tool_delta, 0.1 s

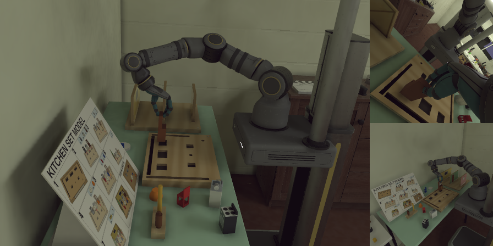R -56 495 1178, 2 100 0, 100 -2 -1, 10, tips 13 28 104, 18 49 105, 3 51 105. Base. Camera 621, 2 41 91, 100 -6 0

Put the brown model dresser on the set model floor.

R498500500496499499490t501511497i499492497m500497499 B500500500
